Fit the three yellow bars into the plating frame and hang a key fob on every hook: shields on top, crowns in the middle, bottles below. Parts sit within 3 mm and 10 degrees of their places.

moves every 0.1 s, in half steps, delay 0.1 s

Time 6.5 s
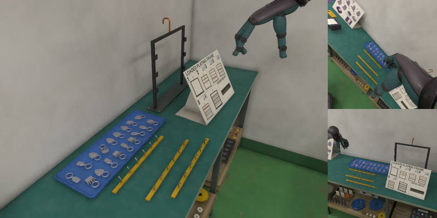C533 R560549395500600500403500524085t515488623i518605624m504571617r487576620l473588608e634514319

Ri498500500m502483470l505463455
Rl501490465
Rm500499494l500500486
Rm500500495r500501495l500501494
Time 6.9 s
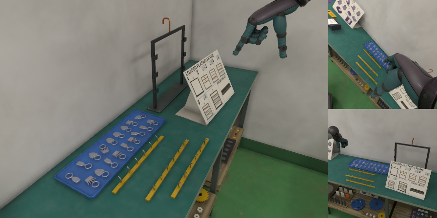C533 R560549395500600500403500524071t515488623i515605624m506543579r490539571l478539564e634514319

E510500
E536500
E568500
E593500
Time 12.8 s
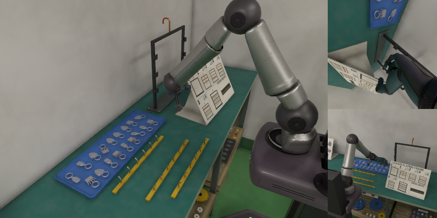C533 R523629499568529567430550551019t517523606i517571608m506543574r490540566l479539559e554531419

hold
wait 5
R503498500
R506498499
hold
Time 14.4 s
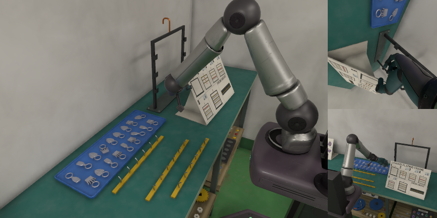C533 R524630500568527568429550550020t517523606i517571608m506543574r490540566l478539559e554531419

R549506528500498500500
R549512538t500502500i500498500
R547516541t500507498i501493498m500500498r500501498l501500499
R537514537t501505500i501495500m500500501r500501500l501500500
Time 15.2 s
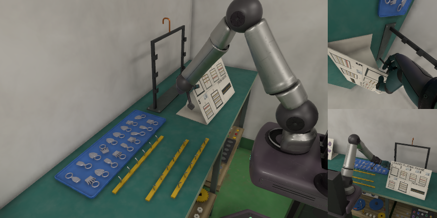C533 R535633509567527569429550549011t518528606i518565608m506543574r490541566l479539559e556531423

Rt500501499i500498499
Rt500505498i501493497m500500498r500500498l500500498
Rt501511495i502488494m500500497r500500497
Rt502516493i503485492m500500497l501500497
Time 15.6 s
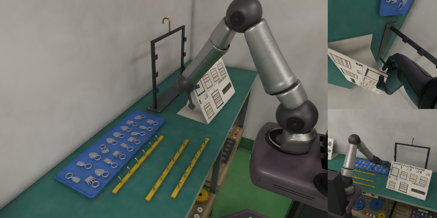C533 R536633509567527569429550549006t518530605i518561607m506543573r490541566l479539559e556531424

Rt502514494i503488494m500500497r500500497
Ri502490496m500500497r500500497l501500498
Rt501512494i502489495m500500497l500500498
Rt502513493i503488494m500500497r500500497l500500498
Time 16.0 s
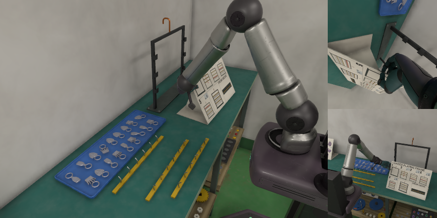C533 R536633509567527569429550549000t518538604i519553605m506543569r491540562l479539556e556531424

Rt502514492i503487492m500500497l500500498
Rt502515492i503486492m500500497r499500497l500501498
hold
Rt502515491m500501498r500501498l500501498
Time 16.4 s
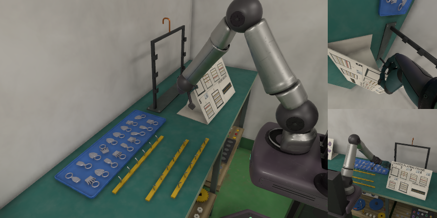C533 R536633509567527569429550549000t518538605i519553606m507543566r491540559l479540554e556531424

hold
R505500504
R513500515m500501499r499501499l500501499
R522500530
R533500546
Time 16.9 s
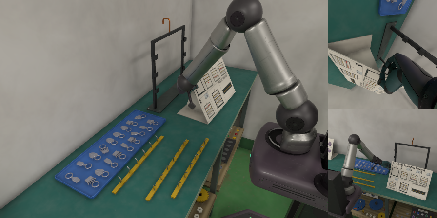C533 R536633510567527570428550549000t518538605i519552606m507545563r490542557l478541551e556531424

R540500556i503486490r500502499
R545500566
R548500572
R553500579
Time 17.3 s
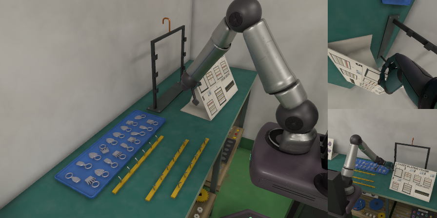C533 R542633519567527569429550549000t518538605i520552606m507545563r490543556l478542551e557532427

R553500582
R556500584
R558500588500500500500
R560500589
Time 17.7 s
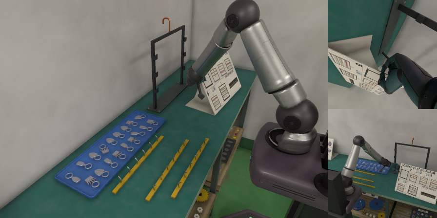C533 R550633532567527569429550549000t518538605i520552606m507545563r490543556l478542551e558534433

R563500592
R562500593
R563500595
R563500595
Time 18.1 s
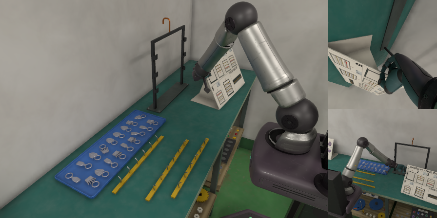C533 R558633545567527569429550549000t518538605i520552606m507545563r490543556l478542551e560537440

R562500593
R560500592
R560500592
R558500588e521536554
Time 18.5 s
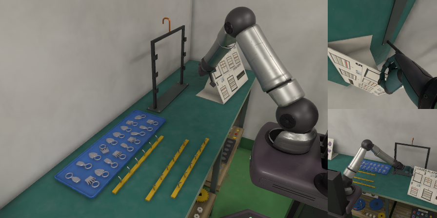C533 R569633562567527569429550549000t518538605i520552606m507545563r490543556l478542551e563542449

R556500584500500500500e519538550
R554500580
R550500576
R545500573502500501500
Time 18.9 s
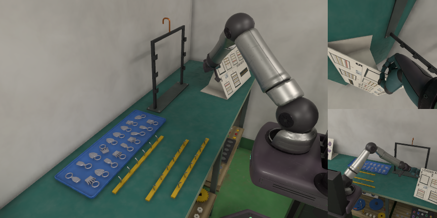C533 R578633576567527569429550549000t518538605i520552606m507545563r490543556l478542551e565548457

R541500567
R539500561
R532500550
R523498533
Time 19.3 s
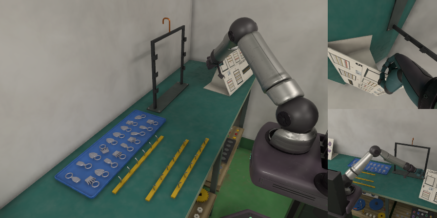C533 R585633586568527569429550550000t518538605i520552606m507545563r490543556l478542551e572553465

R514498518
hold
hold
hold
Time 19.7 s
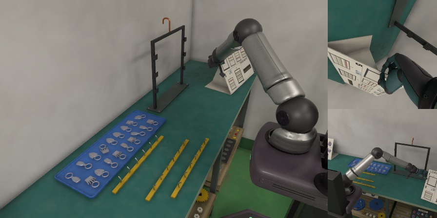C533 R587633590567527569429550550000t518538605i520552606m507545563r490543556l478542551e577555468

hold
Rt501508496i501492495
Rt500499500i500499500
R500500497t499498500i499502500
Rt499495502i497504500
Rt500490500i499513500m500499503r500499502l500499501
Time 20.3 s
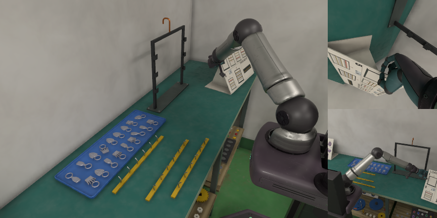C533 R587633590567527569429550550000t518537605i520552607m507545563r490543556l478542551e577555468

Rt500490501i498513501m500499506r500496504l501497503
Rr500499505l501498505
Rt499498501m500500506r500499503l500499503
R495496494m500500506r500501504l500500502
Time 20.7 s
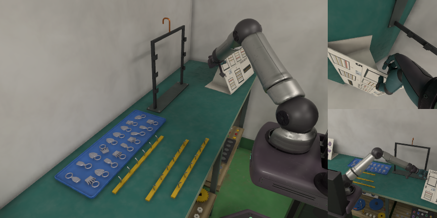C533 R587633590567527569429550550014t518526606i518566607m507544568r490541559l479539554e577555468

R488492486i499501500l500500502
R478488473r500501503
R463482459r500500502l501500502
R454478449
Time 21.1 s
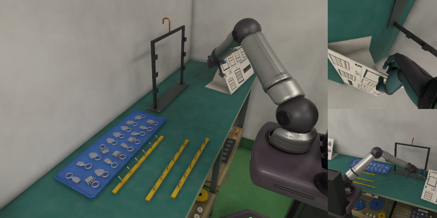C533 R586633588567527569429550550014t517526607i517567607m507544573r490542563l478539557e575554467

R447476444r500499501l500500502
R457480451r500499501l500500502
R473488466
Rr500499501
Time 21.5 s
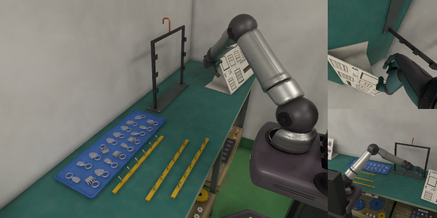C533 R577630580567527569429550549015t517526607i517568608m507544574r490541565l478539559e569549460

Rr500500501
hold
hold
hold
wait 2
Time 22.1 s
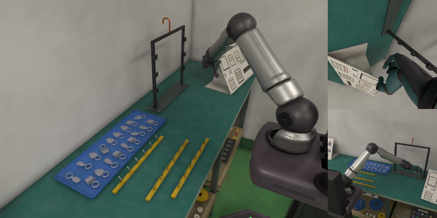C533 R576629579567527569429550550015t517526607i517568608m507544574r490540566l479539560e568548459

hold
R498498496
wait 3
R502498497
hold
hold
R489500481499502502500t500498499i500502500
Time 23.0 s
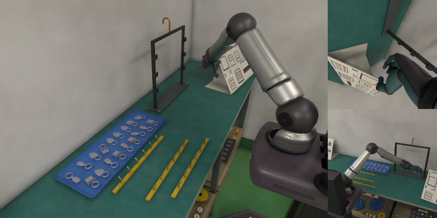C533 R576629578567527569429550550015t517526607i517568608m507544574r490540566l479539560e567548458

R477506462498504503500
R458516430495506506500
R446528403493508509500
R438538381493510512500
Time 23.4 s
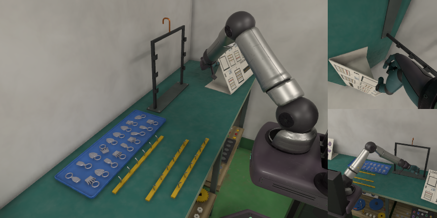C533 R572631572568530567429549550017t517524606i517570608m507544574r490540566l479539560e565546456

R433542367492512514500e457472434
R432546359491510515500e465470435
R433544357491510515500e475470438
R435542356489508517500
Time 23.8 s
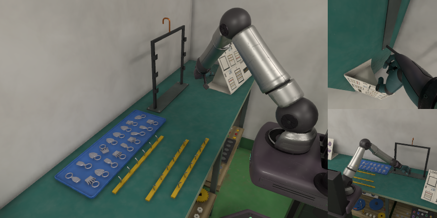C533 R560638550569539562428546552018t517524606i517570608m507544574r490540566l479539560e558542445

R435540356491508518500
R437538353491508518500
R437536353491508518500
R437534353490506520500
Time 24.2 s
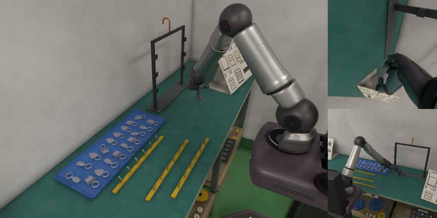C533 R549645527567548557426541553018t517524606i517570608m507544574r490540566l479539560e554537434

R437532353490506520500
R438530351488504521500
R441528351488504521500
R441526351490502523500
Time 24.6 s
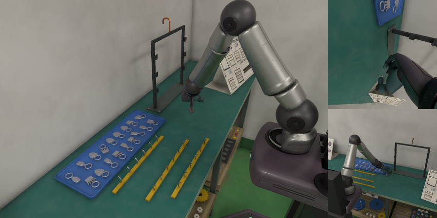C533 R538651502562559552423535553018t517524606i517570608m507544574r490540566l479539560e553534424

R441524351490502523500
R441522351489502524500e503486454
R441520351489502524500
R441520351490500525500
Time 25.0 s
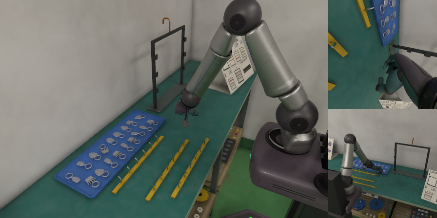C533 R528655477554570548419527552018t517524606i517570608m507544574r490540566l479539560e553531415

R442518349489500527500
R444516347489498527500
R445516349488498529500
R447516350490498530500
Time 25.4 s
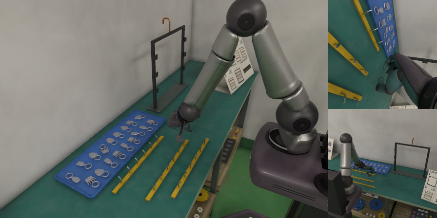C533 R517658453542579544415518550018t517524606i517570608m507544574r490540566l479539560e552529407

R448518356490498530500
R455520369491498528500
R463522388492496527500
R473524418494496521500
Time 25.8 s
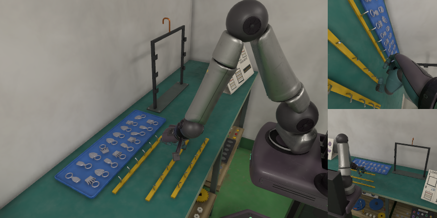C533 R509661432530587540413507549018t517524606i517570608m507544574r490540566l479539560e550530398

R483526447495498514500
R492520471
R499510489498500503500
hold
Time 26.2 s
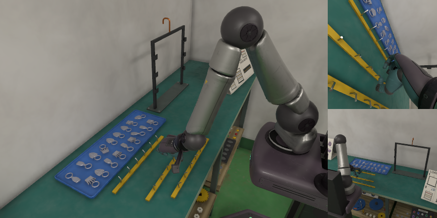C533 R505666420521590538412501547018t517524606i517570608m507544574r490540566l479539560e546533394

hold
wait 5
R502500504
hold
hold
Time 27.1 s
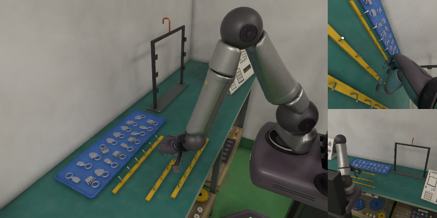C533 R505666420520590538412500547018t517524606i517570608m507544574r490540566l479539560e546534394

hold
hold
R502514504
R502530507
R502546507
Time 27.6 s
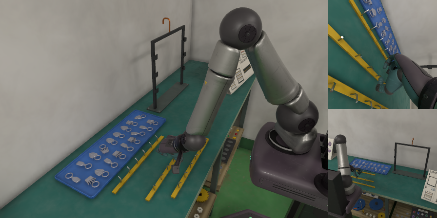C533 R505667420520590537412500547018t517524606i517570608m507544574r490540566l479539560e546534394

R502550504
R502548501
R503540500
R503530500
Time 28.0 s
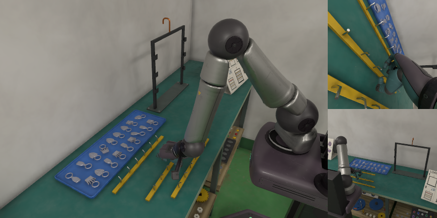C533 R505675421521590538412501547018t517524606i517570608m507544574r490540566l479539560e539540394

R503520500
R503512500
hold
hold
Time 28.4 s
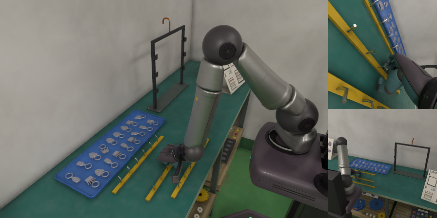C533 R505679421520590538412500547018t517524606i517570608m507544574r490540566l479539560e536544394

hold
R502502501t500504500i500496500
R502504501
Ri501495500
Rt501502500
R506504499500500500500t500502501i500496501
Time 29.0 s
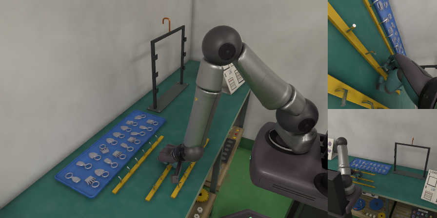C533 R504679421520590538412500547013t517528606i517567607m507544574r490540566l479539560e535544394

Rt500498501i501496501
Rt500496500i501495500
hold
Rt500498500i501495500
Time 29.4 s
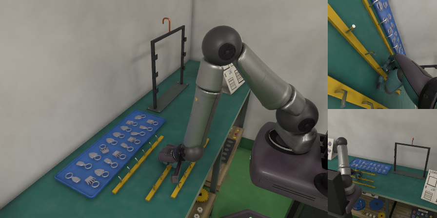C533 R504679421520590538412499547013t517527607i517566608m507544574r490540566l479539560e535544394

R507502498t500504499i500497499r500500499l500500499
Rt501511497i502492497m500499498r500500497l500500498
Rt502517493i503486493m500500497l501500497
R504500501t501515494i502487494m500500497r500500497
